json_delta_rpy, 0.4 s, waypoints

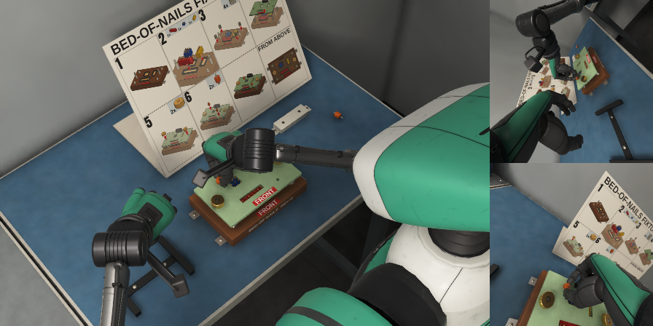R 483 -32 77, 4 -1 -100, 97 -25 4, 2, tips 14 34 125, 16 58 126, 6 44 74, -10 40 66, -22 39 60. L 461 164 140, 45 1 -90, -17 98 -7, 46, tips 15 -17 124, 24 -78 126, 6 -78 126, -10 -40 66, -22 -39 60. Camera -102 498 1156, 42 -43 -80, -73 -68 -1

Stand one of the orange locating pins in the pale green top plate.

{"right": {"position": {"x": 1.5, "y": -1.3, "z": -7.6}, "rotation": {"roll": -0.2, "pitch": 0.1, "yaw": -0.3}, "grip": 0.00, "thumb": {"thumb_x": 1.9, "thumb_y": 10.3, "thumb_z": -2.7}, "index": {"index_x": 1.6, "index_y": -7.1, "index_z": -2.3}, "middle": {"middle_x": 0.7, "middle_y": 0.3, "middle_z": -1.1}, "ring": {"ring_x": 0.0, "ring_y": 0.0, "ring_z": -2.0}, "little": {"little_x": 1.0, "little_y": 0.0, "little_z": -2.0}}, "left": {"position": {"x": 1.7, "y": -0.2, "z": -0.6}, "rotation": {"roll": 0.3, "pitch": 0.7, "yaw": -0.6}, "thumb": {"thumb_x": -0.2, "thumb_y": 0.5, "thumb_z": 0.4}, "index": {"index_x": 0.3, "index_y": 0.2, "index_z": -0.1}, "middle": {"middle_x": -0.1, "middle_y": -0.3, "middle_z": 0.0}, "ring": {"ring_x": -0.1, "ring_y": 1.1, "ring_z": -1.1}, "little": {"little_x": 0.2, "little_y": 0.0, "little_z": 0.0}}}
